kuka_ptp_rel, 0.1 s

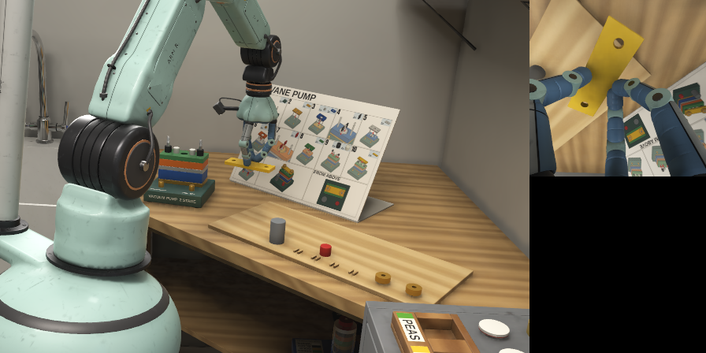R joints -13 23 95 -3 54 1, 489 114 149, 1 -1 -100, 97 23 0, 16, tips 0 -39 145, 5 -1 146, -5 -1 146. Torso joints 275. Base. Camera -626 -762 558, 76 57 -31, 62 -78 7

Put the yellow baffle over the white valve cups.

PTP_REL {A1 -2.81, A2 0.86, A3 -2.59, A4 -0.20, A5 1.85, A6 1.09}
GRIP(36.7)
